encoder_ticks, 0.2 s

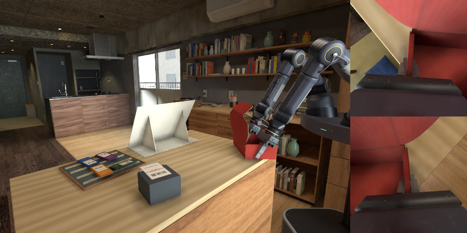R joints -39 71 -34 100 -10 -6 37, 553 -65 824, 50 1 -87, 1 -100 0, 9. L joints 0 58 1 104 -124 23 117, 551 156 823, 49 1 -87, 1 -100 0, 9. Torso joints 579. Base. Camera 905 1087 1206, 5 -98 -19, -100 -4 -2
1602,2860,1662,3187,1930,1976,2468,9,2046,2711,2061,3235,638,2310,3374,9,579,0,0,2048

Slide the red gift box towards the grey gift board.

1586,2819,1658,3204,1926,2000,2462,2,2025,2670,2052,3256,672,2299,3352,2,579,0,0,2048
